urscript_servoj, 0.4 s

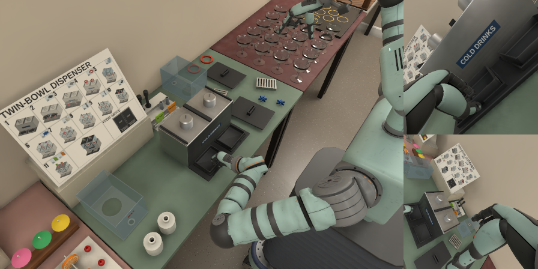R joints 131 71 -71 107 139 -101 78, 405 -103 1317, 0 0 -100, 91 41 0, 59, tips 13 -10 104, 13 87 104, 5 37 62. L joints 47 49 -76 119 21 -98 127, 470 155 825, 37 4 -93, -93 -9 -37, 0, tips 13 -31 104, 18 -43 105, 4 -45 105. Torso joints 256. Base. Camera 123 684 1807, 39 -48 -78, -77 -64 1
servoj([2.2846, 1.2313, -1.2368, 1.8624, 2.4247, -1.7598, 1.3671]) # right
rq_move(68) # right
set_thumb([0.013, -0.010, 0.104]) # right
set_index([0.013, 0.087, 0.104]) # right
set_middle([0.005, 0.037, 0.062]) # right
servoj([0.8260, 0.8637, -1.3222, 2.0753, 0.3641, -1.7061, 2.2116]) # left
rq_move(254) # left
set_thumb([0.013, -0.031, 0.104]) # left
set_index([0.018, -0.043, 0.105]) # left
set_middle([0.004, -0.045, 0.105]) # left
set_torso([0.256])
set_base([0.000, 0.000, 0.0000])

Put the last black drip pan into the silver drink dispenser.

servoj([2.1621, 1.3394, -1.2887, 2.0144, 2.2456, -1.6760, 1.4575]) # right
rq_move(75) # right
set_thumb([0.013, -0.008, 0.104]) # right
set_index([0.013, 0.086, 0.105]) # right
set_middle([0.005, 0.037, 0.063]) # right
servoj([0.8254, 0.8629, -1.3228, 2.0737, 0.3619, -1.7052, 2.2118]) # left
rq_move(234) # left
set_thumb([0.013, -0.027, 0.104]) # left
set_index([0.018, -0.046, 0.105]) # left
set_middle([0.004, -0.048, 0.105]) # left
